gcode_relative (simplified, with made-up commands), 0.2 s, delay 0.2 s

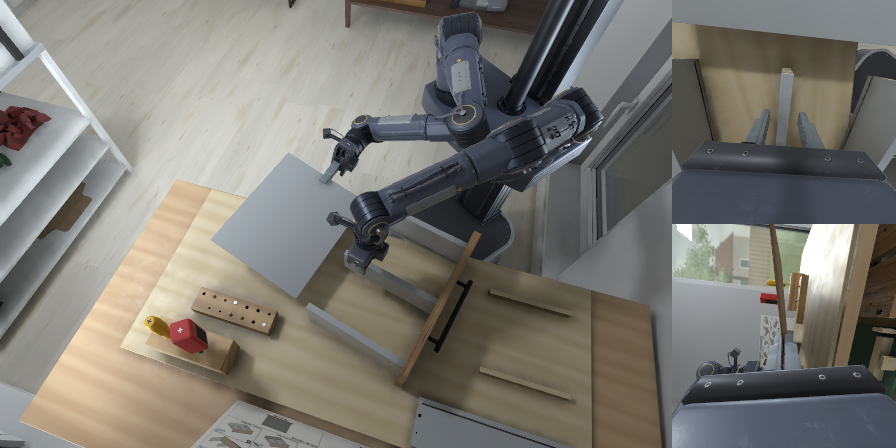R 618 -85 107, 91 40 0, 7 -17 -98, 2. L 667 183 104, -1 2 -100, -91 -40 0, 40. Base. Camera 947 489 988, -27 -43 -86, -83 56 -2

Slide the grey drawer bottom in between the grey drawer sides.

T1 G91 G1 X0.0 Y0.0 Z0.0 A0.0 B0.0 C0.0 S0.0
T2 G91 G1 X-0.3 Y0.2 Z-8.5
